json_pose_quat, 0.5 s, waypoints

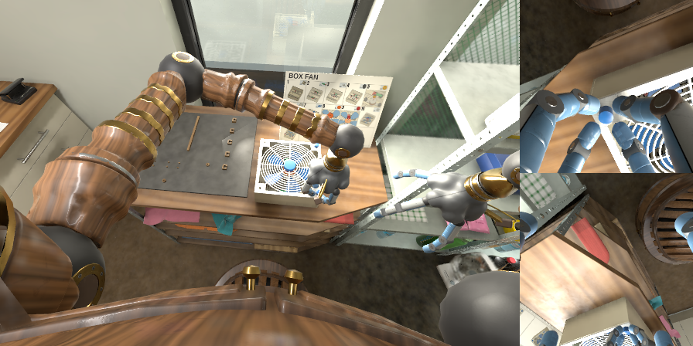R 366 -420 213, 9 15 -99, -25 96 12, 195, tips 0 -110 179, 109 0 179, 0 109 179, -109 0 179. L 448 -173 117, 0 0 -100, -40 92 0, 28, tips 0 24 179, 24 0 178, 0 -24 178, -24 0 178. Base. Head 6 60. Camera 101 3 820, 49 5 -87, 10 -100 0
{"right": {"position": [0.366, -0.420, 0.213], "rotation": [0.052, -0.125, 0.988, 0.068], "gripper": 0.195, "thumb": [0.000, -0.110, 0.179], "index": [0.109, 0.000, 0.179], "middle": [0.000, 0.109, 0.179], "ring": [-0.109, 0.000, 0.179]}, "left": {"position": [0.448, -0.173, 0.117], "rotation": [0.000, 0.205, -0.979, 0.002], "gripper": 0.028, "thumb": [0.000, 0.024, 0.179], "index": [0.024, 0.000, 0.178], "middle": [0.000, -0.024, 0.178], "ring": [-0.024, 0.000, 0.178]}, "base": [0.000, 0.000, 0.000], "head": [0.098, 1.050]}

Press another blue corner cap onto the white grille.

{"right": {"rotation": [0.052, -0.125, 0.988, 0.067]}, "left": {"position": [0.448, -0.173, 0.134], "gripper": 0.029, "thumb": [0.000, 0.025, 0.179], "index": [0.024, 0.000, 0.179], "middle": [0.000, -0.024, 0.179]}, "head": [0.096, 1.050]}
